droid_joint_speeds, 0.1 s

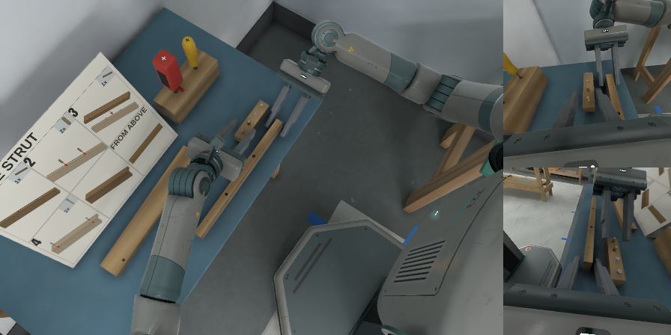R joints 13 29 -12 100 -97 89 -70, 502 -160 20, -4 80 -60, 100 5 0, 36. L joints 48 29 -73 101 -105 39 -27, 562 -86 57, 12 -82 -56, -99 -14 -1, 44. Torso joints 735. Base. Camera 295 220 1002, 19 -24 -95, -80 -60 0

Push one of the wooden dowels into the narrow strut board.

[0.01, 0.00, -0.01, -0.03, 0.00, 0.00, -0.01, 1.00, 0.01, -0.01, 0.00, -0.02, 0.02, 0.01, -0.02, 0.97, 0.000, 0.000, 0.000, 0.00]
